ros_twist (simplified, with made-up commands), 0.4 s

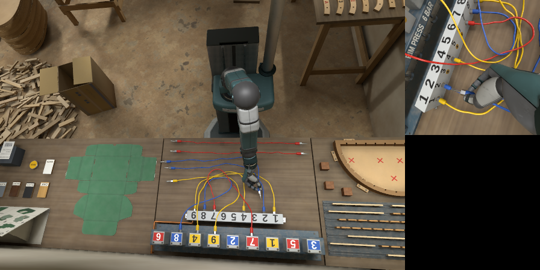R 524 122 81, 59 64 -49, 10 -66 -75, 1, tips 17 36 124, 16 59 125, 7 45 63. Base. Camera 755 30 1388, -37 -14 -92, -5 99 -14

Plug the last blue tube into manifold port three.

twist: {linear: {x: 0.091, y: -0.052, z: -0.080}, angular: {x: 0.06, y: 0.06, z: -0.24}}
gripper: {position: 0.000}
thumb: {thumb_x: 0.001, thumb_y: 0.006, thumb_z: -0.003}
index: {index_x: 0.000, index_y: -0.005, index_z: -0.003}
middle: {middle_x: 0.000, middle_y: 0.000, middle_z: 0.000}
cmd_vel: {linear: {x: 0.000, y: 0.000}, angular: {z: 0.000}}
